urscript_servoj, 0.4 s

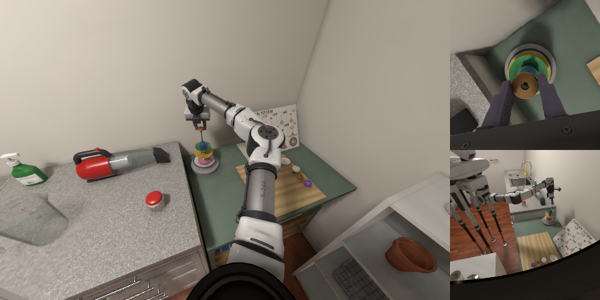R joints 7 100 -86 67 84 -85 -133, 872 298 284, 31 7 -95, 23 -97 0, 33. Torso joints 675. Base. Head 14 40. Camera 252 20 696, 74 18 -65, 23 -97 0
servoj([0.1258, 1.7495, -1.4964, 1.1618, 1.4672, -1.4893, -2.3250])
rq_move(179)
set_torso([0.675])
set_base([0.000, 0.000, 0.0000])
set_head([0.2360, 0.7035])

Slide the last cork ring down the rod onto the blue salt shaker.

servoj([0.1321, 1.7230, -1.5057, 1.1802, 1.4452, -1.4683, -2.3127])
rq_move(255)
